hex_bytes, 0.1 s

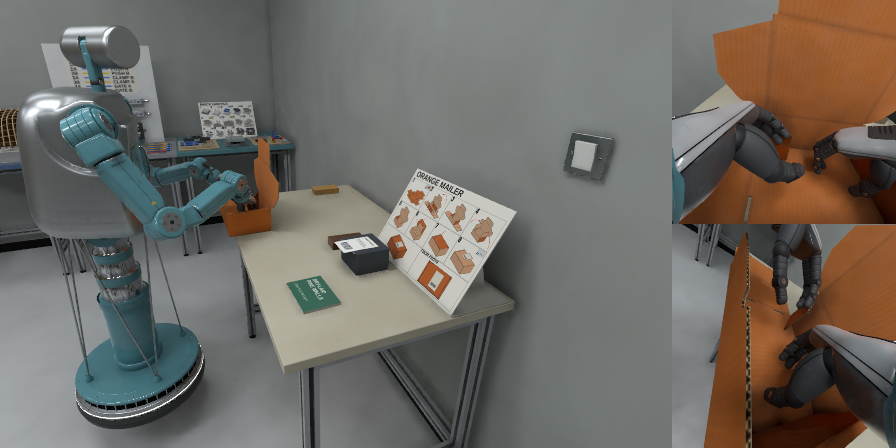R -332 569 1325, 0 100 0, 24 0 97, 47, tips 15 17 124, 21 81 125, 4 77 125. L -368 507 1423, 50 64 -58, -76 0 -65, 45, tips 15 -17 125, 21 -77 125, 4 -77 125. Base. Camera 1366, 0 40 92, 100 -1 0

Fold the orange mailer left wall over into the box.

8008008008008008009C280C8337F37FF7CE8007FF7F380080985E6ED82E7FD831876800800800800800800800800800800800800
